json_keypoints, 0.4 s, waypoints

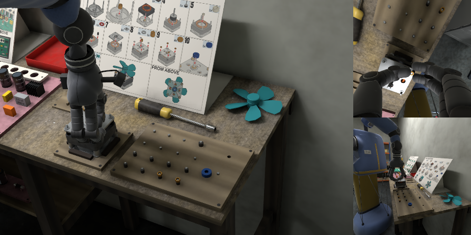R 630 -44 66, -1 -1 -100, -21 -98 1, 1, tips 0 -14 159, 15 8 160, -15 11 161. Camera 787 -917 766, 2 79 -62, 99 -9 -7
{"arm": {"points": [631.1, -43.3, 185.7, 632.2, -33.5, 65.7, 627.8, -54.3, 65.8], "thumb": [0.0, -13.8, 158.9], "index": [15.2, 8.3, 159.6], "middle": [-15.2, 11.5, 161.1]}}

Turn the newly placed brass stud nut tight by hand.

{"arm": {"points": [627.2, -47.6, 185.1, 634.4, -41.6, 65.1, 618.7, -53.9, 65.2], "thumb": [0.0, -5.7, 154.7], "index": [15.2, 4.4, 156.7], "middle": [-15.2, 4.4, 156.8]}}
